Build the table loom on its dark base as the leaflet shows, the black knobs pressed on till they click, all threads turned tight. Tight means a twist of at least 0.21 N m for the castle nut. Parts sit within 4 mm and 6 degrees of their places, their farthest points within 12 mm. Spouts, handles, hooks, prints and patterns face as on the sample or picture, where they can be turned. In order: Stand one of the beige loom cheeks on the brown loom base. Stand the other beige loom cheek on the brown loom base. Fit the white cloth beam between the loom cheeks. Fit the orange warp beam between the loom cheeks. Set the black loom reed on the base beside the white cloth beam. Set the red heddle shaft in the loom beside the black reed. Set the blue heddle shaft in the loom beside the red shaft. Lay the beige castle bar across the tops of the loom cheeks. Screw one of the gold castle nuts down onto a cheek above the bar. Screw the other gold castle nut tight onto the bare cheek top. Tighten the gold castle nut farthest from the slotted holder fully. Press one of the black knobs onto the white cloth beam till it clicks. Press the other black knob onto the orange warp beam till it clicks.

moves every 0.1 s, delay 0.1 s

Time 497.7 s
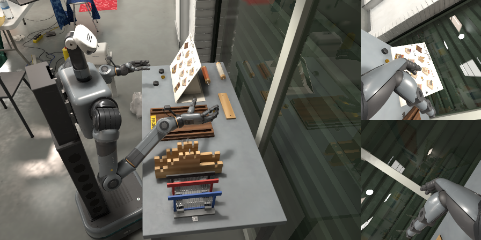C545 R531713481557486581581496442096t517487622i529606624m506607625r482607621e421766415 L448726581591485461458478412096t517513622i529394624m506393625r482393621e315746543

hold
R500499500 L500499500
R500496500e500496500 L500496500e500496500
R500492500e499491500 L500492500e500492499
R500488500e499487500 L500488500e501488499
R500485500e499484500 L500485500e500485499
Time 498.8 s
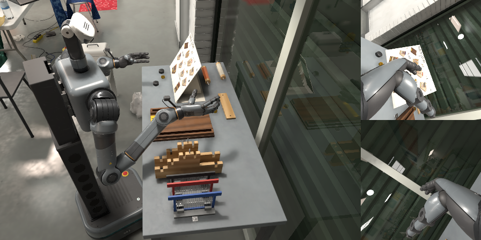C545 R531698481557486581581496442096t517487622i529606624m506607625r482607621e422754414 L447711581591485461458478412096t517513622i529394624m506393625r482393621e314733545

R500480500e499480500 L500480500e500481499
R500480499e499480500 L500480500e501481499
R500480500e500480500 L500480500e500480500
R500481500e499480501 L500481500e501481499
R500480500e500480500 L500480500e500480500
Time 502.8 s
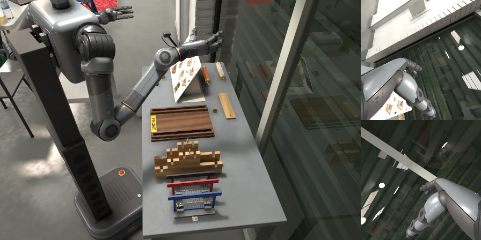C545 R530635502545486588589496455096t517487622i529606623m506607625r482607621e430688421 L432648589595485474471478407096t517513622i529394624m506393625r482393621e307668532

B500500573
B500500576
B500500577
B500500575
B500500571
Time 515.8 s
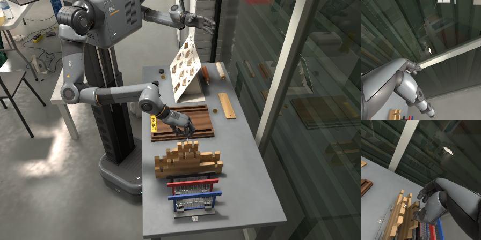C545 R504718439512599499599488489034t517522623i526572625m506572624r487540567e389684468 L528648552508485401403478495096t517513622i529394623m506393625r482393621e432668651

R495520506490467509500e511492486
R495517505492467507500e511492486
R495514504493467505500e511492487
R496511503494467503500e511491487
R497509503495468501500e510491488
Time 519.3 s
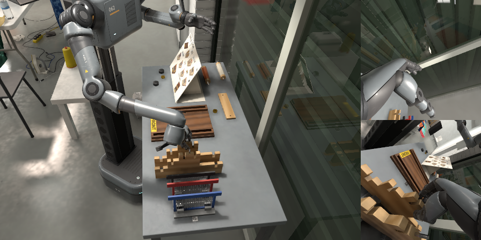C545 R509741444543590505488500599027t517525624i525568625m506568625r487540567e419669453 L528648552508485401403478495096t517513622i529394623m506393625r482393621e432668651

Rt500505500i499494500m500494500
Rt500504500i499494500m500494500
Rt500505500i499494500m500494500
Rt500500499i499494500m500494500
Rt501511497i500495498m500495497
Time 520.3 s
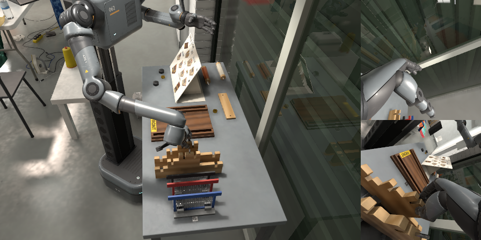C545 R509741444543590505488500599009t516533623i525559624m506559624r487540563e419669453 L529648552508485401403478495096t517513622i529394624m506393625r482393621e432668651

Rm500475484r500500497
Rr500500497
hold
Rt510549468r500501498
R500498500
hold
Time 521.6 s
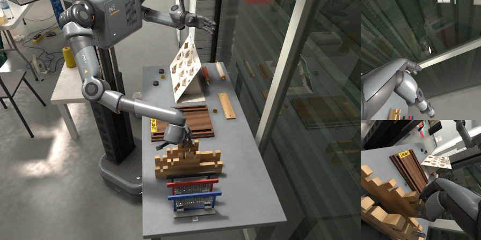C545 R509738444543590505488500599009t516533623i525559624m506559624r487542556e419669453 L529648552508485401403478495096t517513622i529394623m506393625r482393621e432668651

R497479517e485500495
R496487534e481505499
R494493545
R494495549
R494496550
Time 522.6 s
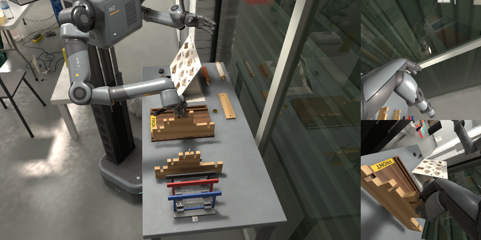C545 R504728485543590505488500599009t516533623i525559624m506559624r487542556e402677457 L529648552508485401403478496096t517513622i529394623m506393625r482393621e432668651

R494497550
R494496551
R494496550
R494497550
R494497550
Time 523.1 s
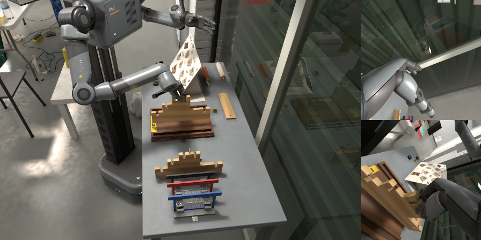C545 R501727513543590505488500599009t516533623i525559624m506559624r487542556e402682465 L529648552508485401403478495096t517513622i529394624m506393625r482393621e432668651

R494497550e504512523
R494497548
R494499544
R496504528
R498509512
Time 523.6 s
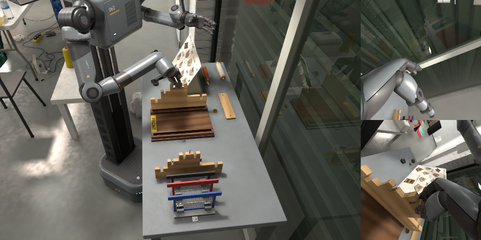C545 R499726539543590505488500599009t516533623i525559624m506559624r487542556e404688476 L529648552508485401403478495096t517513622i529394624m506393625r482393621e432668651

R499510502
R499508500501500500500
R499505499
hold
hold
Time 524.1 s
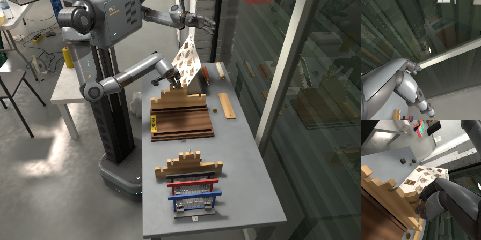C545 R498731542543590506488499599009t516533623i525559624m506559624r487542556e404688478 L529648552508485401403478495096t517513622i529394623m506393625r482393621e432668651

Rt511549468r500501500
hold
hold
R500503500
R501506501501501501500
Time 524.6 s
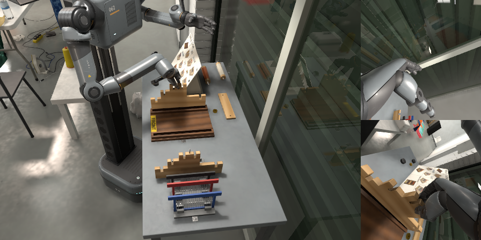C545 R498731542543590506488499599009t517533623i525559624m506559624r486543556e404688478 L529648552508485401403478495096t517513622i529394624m506393625r482393621e432668651

R501509501
R501511501501500500500
R501512500
R500510500
hold
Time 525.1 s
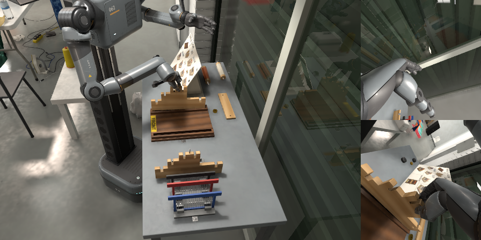C545 R499736543542590507489498599009t517533623i525559624m506559624r486543556e405689479 L529648552508485401403478495096t517513622i529394623m506393625r482393621e432668651

hold
R499507499
hold
hold
R499510499
R499513499
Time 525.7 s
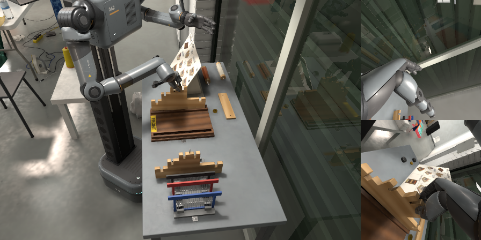C545 R499736543543590507489498599009t516533623i525559624m506559624r486543556e405689479 L528648552508485401403478495096t517513622i529394623m506393625r482393621e432668651

R499518498t509549468
R498521498
R496521498
R496522497
R496522496
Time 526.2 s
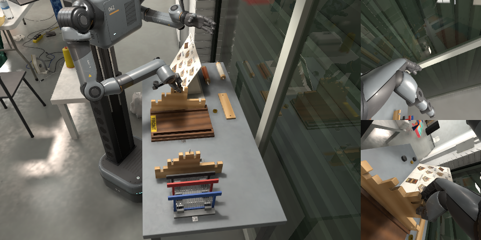C545 R500739544544589508489497599009t513534622i525558624m506559624r486543556e405689479 L528648552508485401402478495096t517513622i529394623m506393625r482393621e432668651

R497522496
hold
hold
R496524496e498502505
R496525496
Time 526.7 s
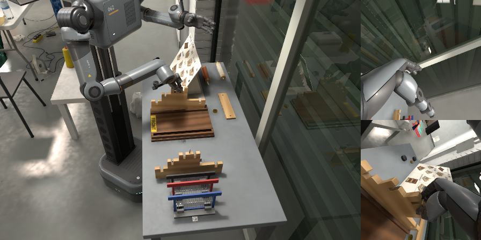C545 R500739544545589508489497599009t513533623i525558624m506559624r486543556e405689479 L528648552508485401402478495096t517513622i529394624m506393625r482393621e432668650

R496527496
R496529496
R503500499500500500500
hold
hold
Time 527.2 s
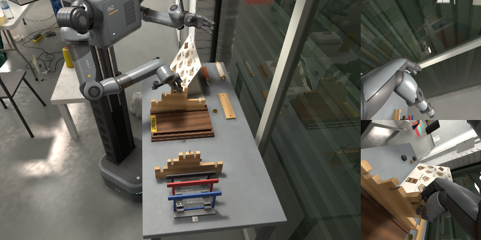C545 R500739544545589507490497599009t513533623i525558624m506558624r486543556e404689480 L528648552508485402402478495096t517513622i529394624m506393625r482393621e432668650

hold
hold
R502504500
R501508499500500501500
R501513498499500502500
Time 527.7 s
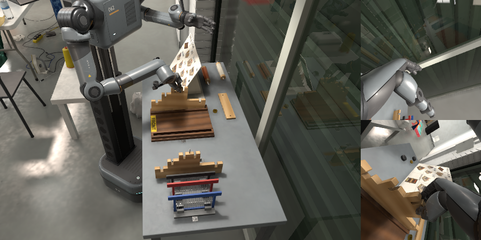C545 R500739544545589508489497599009t513533623i524558624m506558624r486543556e404689480 L528648552508485401402478495096t517513622i529394623m506393625r482393621e432668651

R500518497
R499523497
R499528496499499504500
R498531495
R504501500500500500500
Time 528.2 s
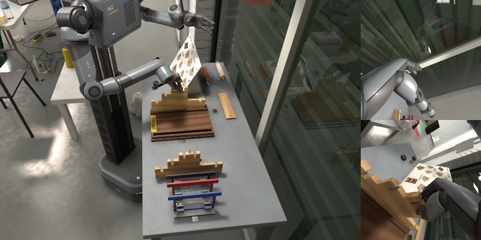C545 R500739544546589508490497599009t513533623i524557624m506558623r486543556e405689480 L527648552508485401402479496096t517513622i529394623m506393625r482393621e432668650

R504501500500500501500
hold
hold
hold
R501503497500500501500t511548472i498476488m500478487
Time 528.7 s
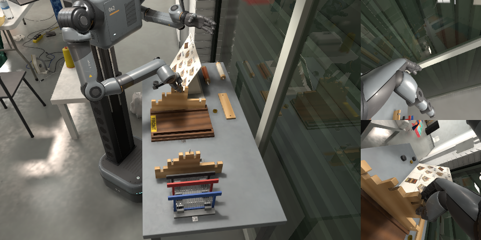C545 R500739544545589508489497599009t513533623i524558624m506558624r486543556e405689480 L528648552508485401402478496096t517513622i529394623m506393625r482393621e432668651

R499505495499500502500t504523492i499489496m500489495
R498504496t500499500i500501500m500499500
R498504496499499502500m500501500
R498504497t500499500i500502500m500502500
R498503498499500501500t501499500i500502500m500502500
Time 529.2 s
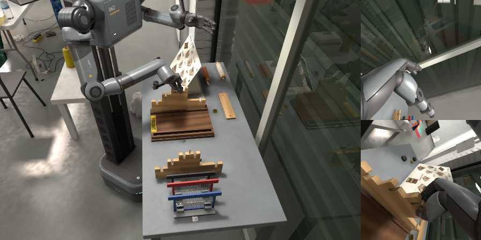C545 R500739543543590507489497599013t513530623i525559624m506559624r486543556e405689479 L528648552508485401403478495096t517513622i529394623m506393625r482393621e432668651

Rt501498499i500504500m500504500
Rt502492499i501510500m500510500r500499502
Rt503491500i501510500m500510500r500498508
Rt503494501
Rm500503501r500498512
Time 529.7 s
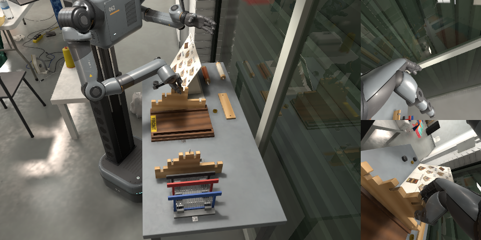C545 R500739543543590507489498599029t515523623i525568624m506569624r487542557e405689479 L528648552508485401403478495096t517513622i529394623m506393625r482393621e432668651

Rr500500509
Rt500501500r500500508
Rt500501500i500501500r500500509
Rt500502500m500498499r500500507
R501508499t500502500r500500502
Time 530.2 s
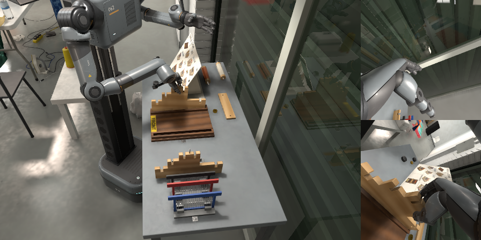C545 R499738543544590507489497599034t517521623i526571624m506572625r487540566e405689479 L528648552508485401402478496096t517513622i529394623m506393625r482393621e432668651

R503507500t501516497i499493499m500492498r500500498
R503507500t503530490i499485497m500486495r500500497
Rt506543479i498477493m500478491r500500497
Rt506541475i498477491m500479489r500500497
Rm500478489r500500497
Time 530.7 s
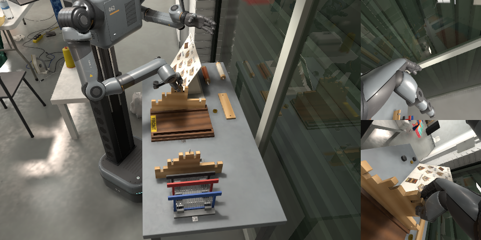C545 R501738544543590507489498599010t518537620i525563623m506563622r487540564e406689479 L529648552508485401403478495096t517513622i529394623m506393625r482393621e432668651

Rt507539476i498478491m500477489r500500497
Rr500500497
hold
Rt507539475r500501497
hold
